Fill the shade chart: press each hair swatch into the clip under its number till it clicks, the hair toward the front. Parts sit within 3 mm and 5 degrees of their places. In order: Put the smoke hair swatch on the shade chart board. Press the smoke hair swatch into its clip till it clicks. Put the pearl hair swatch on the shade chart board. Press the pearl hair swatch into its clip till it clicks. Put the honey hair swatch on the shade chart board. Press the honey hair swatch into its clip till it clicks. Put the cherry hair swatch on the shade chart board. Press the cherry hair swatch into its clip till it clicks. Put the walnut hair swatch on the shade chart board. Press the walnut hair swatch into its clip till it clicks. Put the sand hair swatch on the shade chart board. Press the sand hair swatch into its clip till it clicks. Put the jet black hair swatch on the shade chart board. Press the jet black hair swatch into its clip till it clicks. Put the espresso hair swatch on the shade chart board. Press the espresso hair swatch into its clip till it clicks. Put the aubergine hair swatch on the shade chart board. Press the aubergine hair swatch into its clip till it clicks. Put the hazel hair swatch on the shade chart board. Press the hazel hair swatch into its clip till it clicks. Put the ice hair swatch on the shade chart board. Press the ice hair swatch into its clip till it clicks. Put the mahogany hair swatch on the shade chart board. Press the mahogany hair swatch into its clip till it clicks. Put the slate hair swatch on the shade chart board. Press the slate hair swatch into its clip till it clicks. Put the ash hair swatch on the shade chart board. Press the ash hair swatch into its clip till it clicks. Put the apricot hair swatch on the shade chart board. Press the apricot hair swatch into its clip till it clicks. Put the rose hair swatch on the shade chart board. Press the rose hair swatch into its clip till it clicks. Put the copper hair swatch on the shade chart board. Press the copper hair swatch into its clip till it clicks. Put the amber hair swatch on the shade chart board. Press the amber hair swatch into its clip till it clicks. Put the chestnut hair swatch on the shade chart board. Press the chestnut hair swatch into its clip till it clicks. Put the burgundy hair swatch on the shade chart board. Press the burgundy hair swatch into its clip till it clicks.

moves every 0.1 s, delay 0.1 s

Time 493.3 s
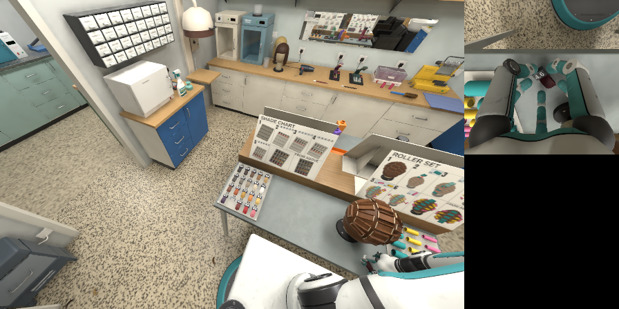C550 R664719263500600500481500598054t500476647i525492646m524533647r476533647l475492647e625563254 E525550

hold
R500499499
hold
Ri494502501l507502501
R499499500i491503498l510503498
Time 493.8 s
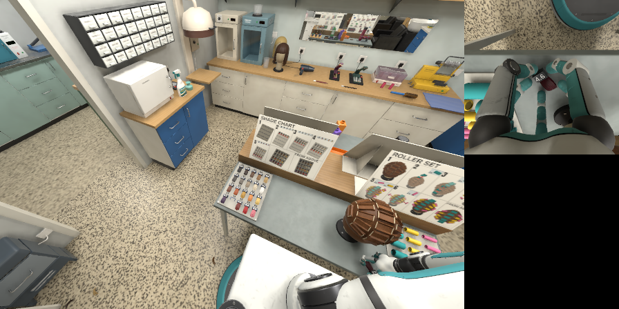C550 R665721263500600500481500598054t500476647i525492646m524533647r476533647l475492647e626564254 E525550

Ri486505493l514504493
Ri486505493l514504493
Ri487504492l513504492
Ri486502492l514503492
Ri486501492l514501492
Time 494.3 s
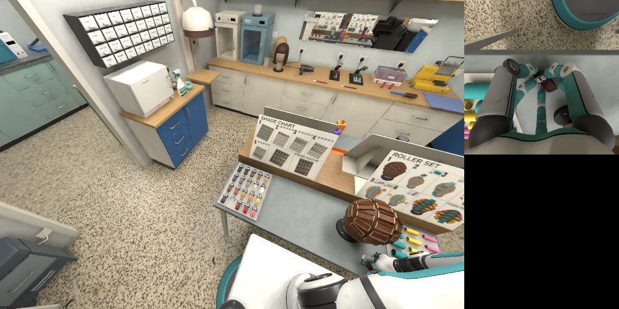C550 R665721263500600500481500598054t500476647i518497644m524533647r476533647l483496645e626564254 E525550

hold
hold
hold
R500492499
R501484498
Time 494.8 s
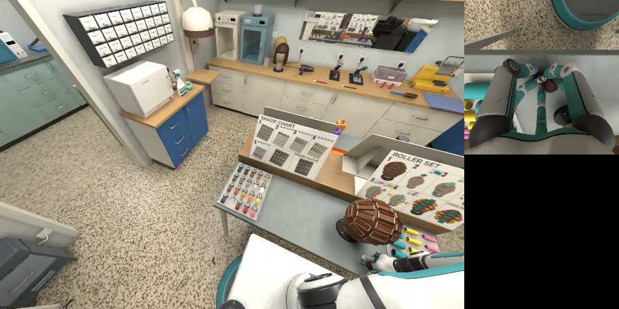C550 R665720263500600500481500598054t500476647i517497644m524533647r476533647l483497644e626564254 E525550

R502472497
R503461496
R504452495
R505448495
R504447495
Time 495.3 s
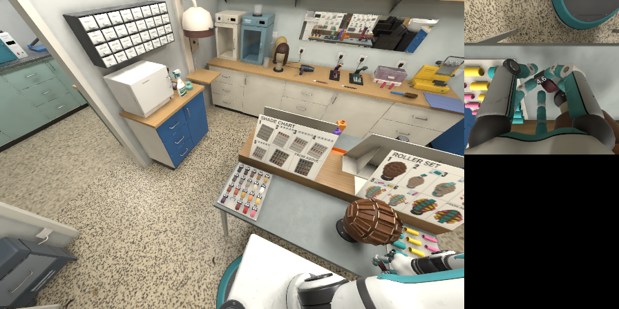C550 R667701262500600500481500598054t500476647i517497644m524533647r476533647l483497644e616553251 E525550

R502447496500498501500
R500446498500494500500
R498446499500491500500
R492448502500489501500
R486451506500488501500
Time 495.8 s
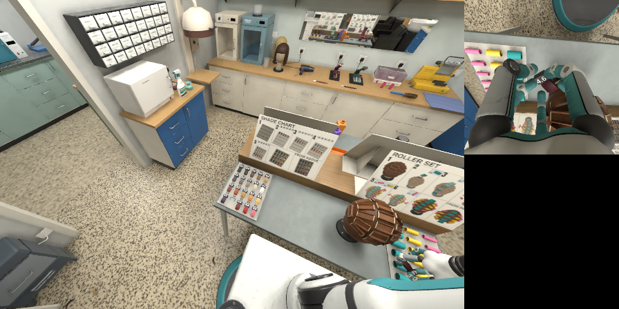C550 R667672261501600500471500596054t500476647i517497644m524533647r476533647l483497644e597540247 E525550

R477460512500487500500
R469471517500487500500
R462484522500486501500
R457495525500485501500
R455502527500484500500
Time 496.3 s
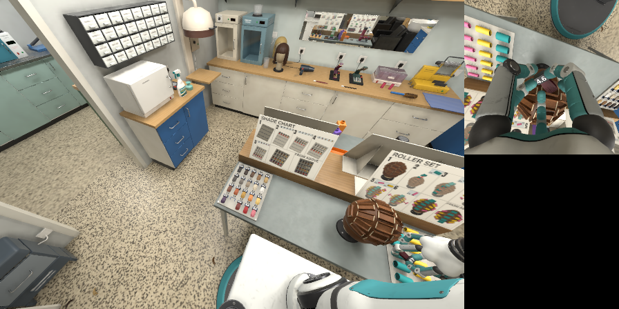C550 R652656269500600500448500585054t500476647i517497644m524533647r476533647l483497644e577532245 E525550

R455506528500484500500
R457508529500483501500
R457509530501483501500
R458509531501482501500
R458508531501482501500
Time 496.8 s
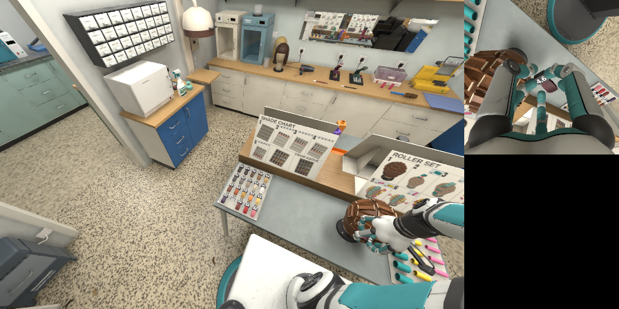C550 R628660285501600499424501565054t500476647i517497644m524533647r476533647l483497644e564530243 E525550

R458506532501482501500
R459504532501481501500
R459502533501481501500
R459500534501481501500
R460499535501481501500
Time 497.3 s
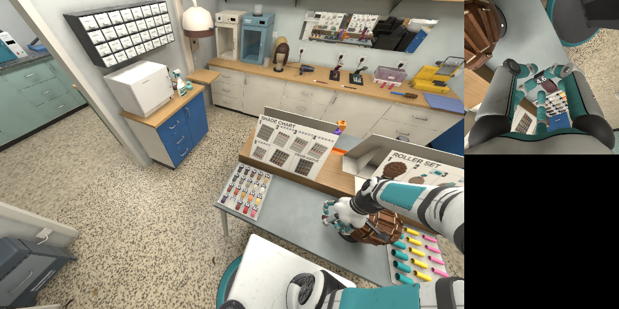C550 R605662302501600500406501535054t500476647i517497644m524533647r476533647l483497644e561530243 E525550

R460498535501480501500
R460496535500480501500
R461496535500480501500
R461496535501481501500
R460496534501481501500
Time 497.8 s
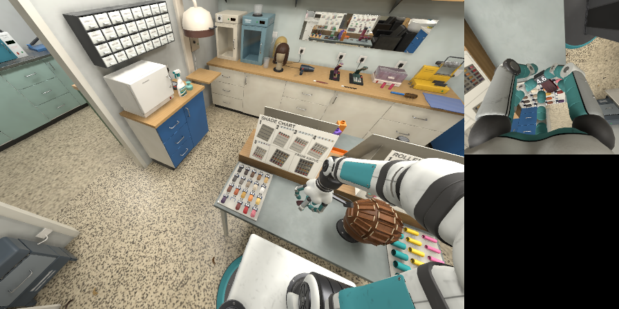C550 R583661321501600499400501498054t500476647i517497644m524533647r476533647l483497644e561530248 E525550

R459496534501481501500
R459498534501481501500
R459500533501481501500
R458502531500481501500
R457504529500482501500
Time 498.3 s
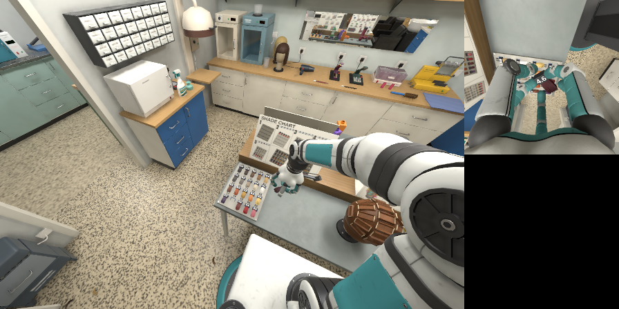C550 R560660338501600500407501463054t500476647i517497644m524533647r476533647l483497644e559532259 E525550

R456508528501482501500
R455514524501482501500
R456519520501483501500
R457525515501484501500
R459530509500484501500
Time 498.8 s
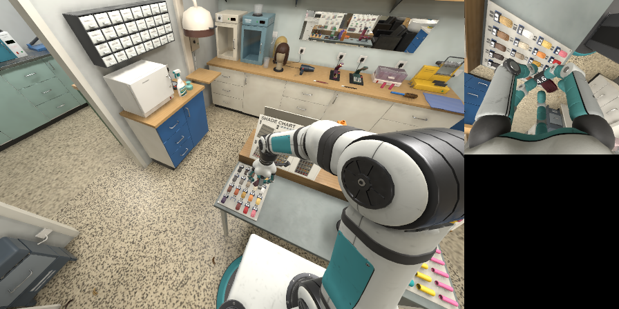C550 R536667351501600500424500435054t500476647i517497644m524533647r476533647l483497644e552537274 E525550

R461535504500485501500
R464538501501486501500
R467541497501486501500
R469542494501486501500
R472544492501488501500
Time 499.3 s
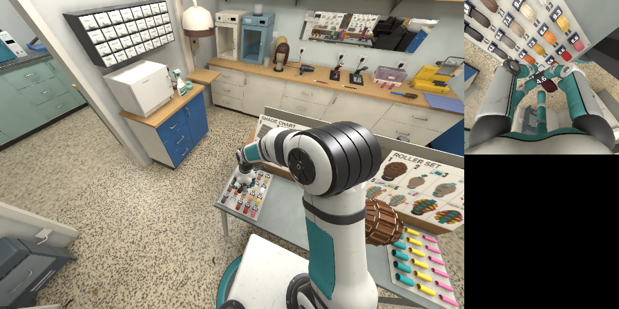C550 R515687352501600499445500416054t500476647i517497644m524533647r476533647l483497644e540547288 E525550

R475545491501489501500
R479544491500491501500
R483540491500495501500
R489531493501498501500
R494521495
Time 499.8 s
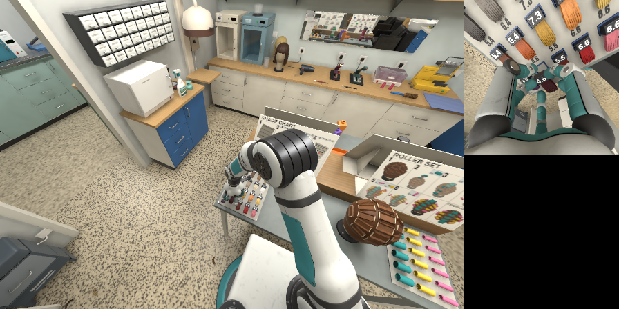C550 R504711348500600499459499409054t500476647i517497644m524533647r476533647l483497644e529560299 E525550

R498511497
R500504499500500500500
R501501499
hold
hold
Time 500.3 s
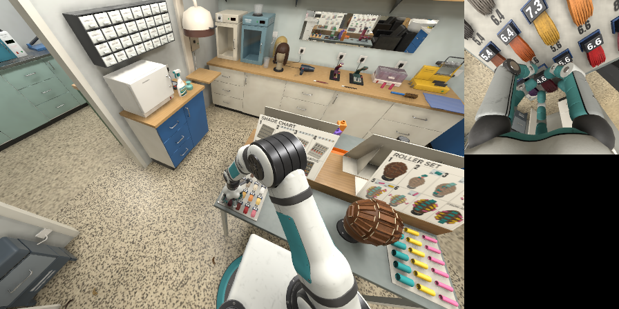C550 R502716347500600500459500409054t500476647i517497644m524533647r476533647l483497644e526565301 E525550

R500499499
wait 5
R502499498
hold
hold
hold
R502502500
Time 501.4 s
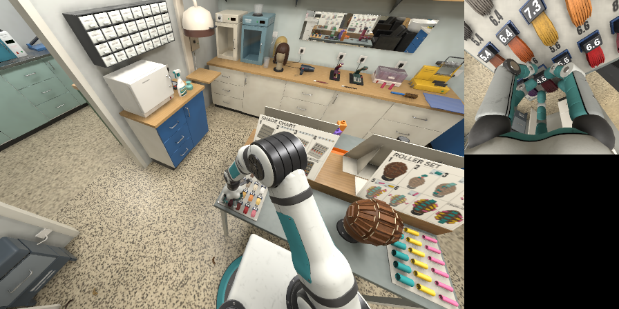C550 R503716347500600500459500409054t500476647i517497644m524533647r476533647l483497644e526565302 E525550

R502504500
R502504500
R501502499
R501501499
R501500498500499500500
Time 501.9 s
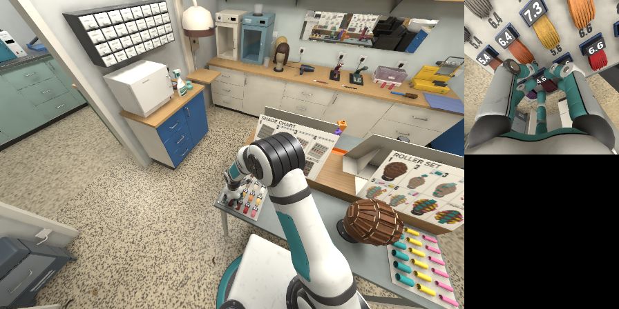C550 R503718347500600500459500409054t500476647i517497644m524533647r476533647l483497644e526566303 E525550

R501500498
hold
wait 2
Ri506498500l494498500
hold
Ri507498499l494498499
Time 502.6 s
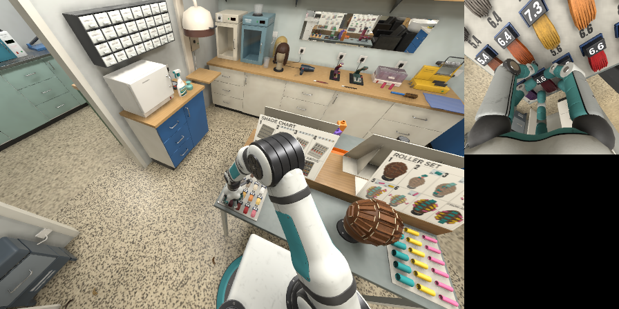C550 R503718347500600500460500408054t500476647i518496644m524533647r476533647l482496644e526566303 E525550

Ri506498499l494498499
Ri508497500l494498500
Ri510496502l496498501
Ri512496504l495498503
Ri512496505l494497504
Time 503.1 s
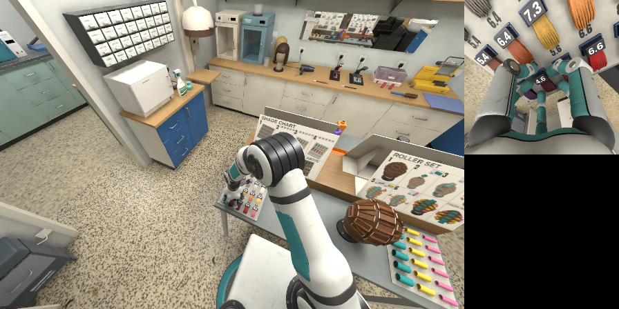C550 R503718347500600500460500408054t500476647i525494642m524533647r476533647l475494643e526566303 E525550

Ri509497504l493498504
Ri507498504l492498504
Ri506499504l490498504
Ri505501503l489498503
R501500499i506501504l488498502
R500494500i507501504l489498501
R500487499500501500500i509501504l490498501
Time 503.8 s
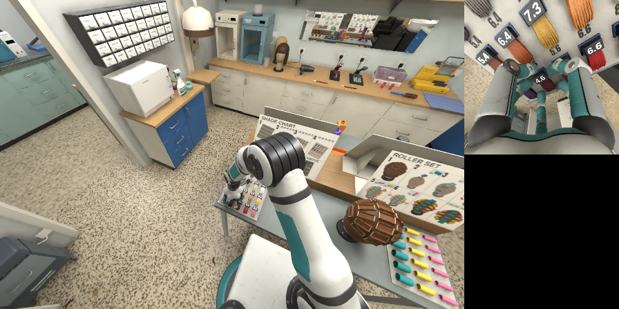C550 R503717347500600500460500408054t500476647i525493644m524533647r476533647l473493645e526566303 E525550

R498485494i508501501l494499500
R496487488500501500500i499499499l504500500
R494495485i494498499l508501500
R493501485500501500500i493498500l509501501
R496506491i495499500
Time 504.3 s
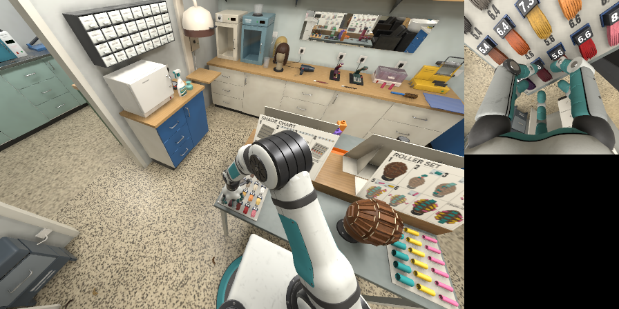C550 R502712344500600500459500409054t500476647i531493646m524533647r476533647l468492646e526561299 E525550

R500508498l504500500
R502509502
R503508503
R502508501t500497502
R502509500t500492504
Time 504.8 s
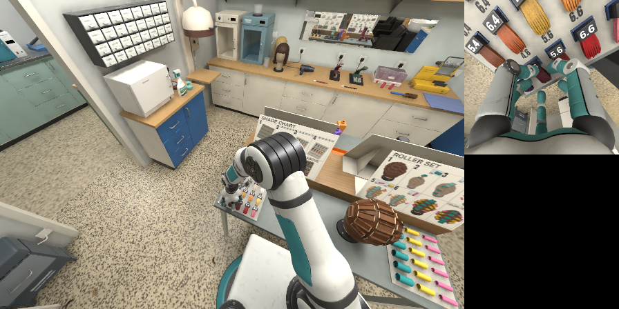C550 R501716343500600500458500409052t500480644i526492646m524533647r476533647l474492646e525563300 E525550

R501508499t500487507
Rt500481508
Rt500478509
Rt500475509
R501507499t500474508
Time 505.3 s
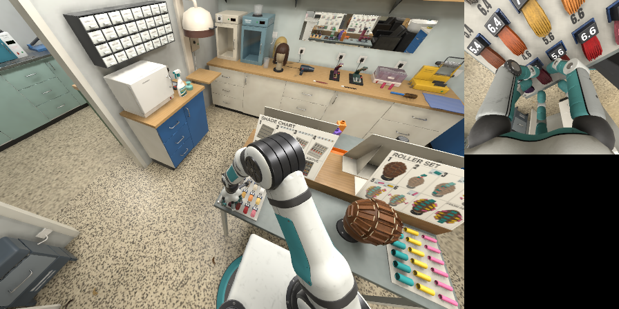C550 R501716344501600501458501409051t500480644i526492646m524533647r476533647l475492646e524564301 E525550

R500502498
R500493497
R501478499499500501500t500478506
R502464502t500489502
R503454505
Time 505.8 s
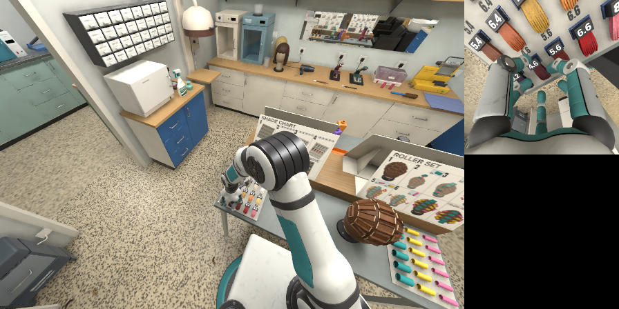C550 R501711342500600500458500409067t500456652i526492646m524533647r476533647l475492646e526560297 E525550

R504452509
R505453516
R507456522
R509461529
R510467534
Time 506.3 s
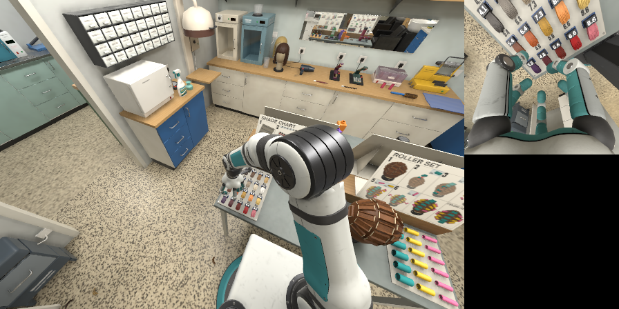C550 R503687350500600500458500409070t500452653i526492646m524533647r476533647l475492646e534549288 E525550

R511474537
R511480536
R510486531
R507491523
R504495511
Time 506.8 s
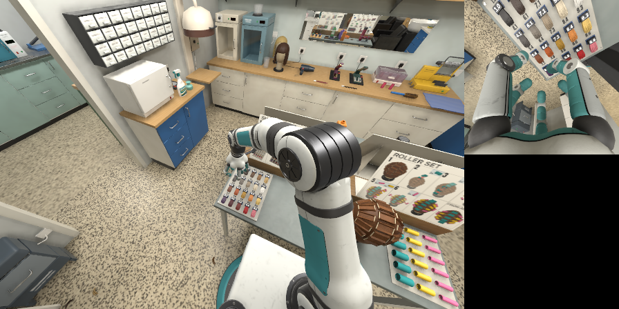C550 R508674369500600500458500409070t500452653i526492646m524533647r476533647l475492646e538551292 E525550

hold
hold
R500499499
hold
hold
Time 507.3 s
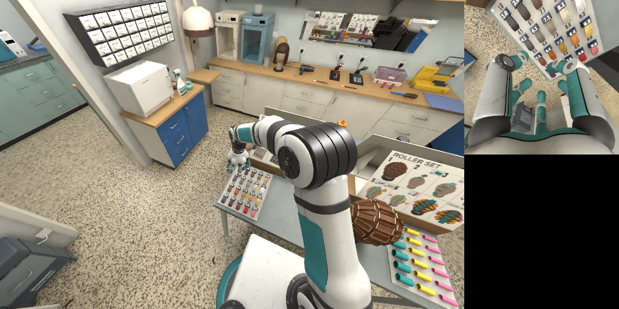C550 R509673372500600500458500409070t500452653i526492646m524533647r476533647l475492646e538552293 E525550

hold
R501499498
hold
hold
hold
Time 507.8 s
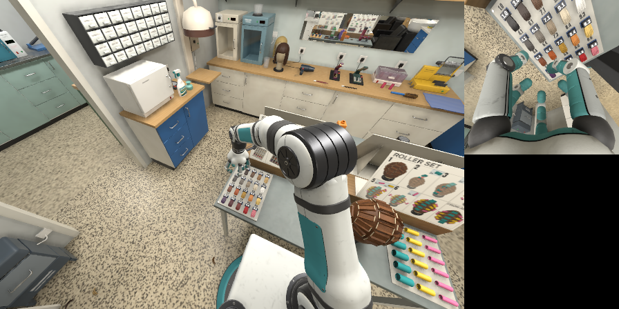C550 R509673372500600500458500409070t500452653i526492646m524533647r476533647l475492646e538552293 E525550

hold
hold
hold
hold
hold
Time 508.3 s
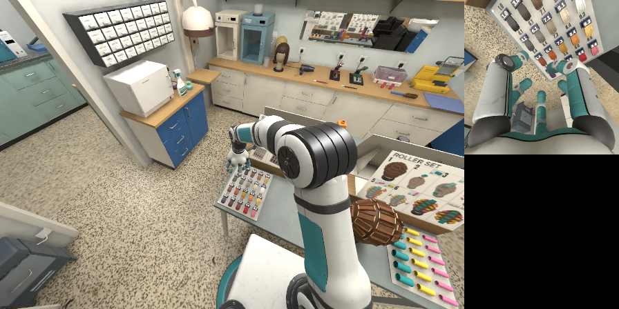C550 R509673372500600500458500409070t500452653i526492646m524533647r476533647l475492646e538552293 E525550

done
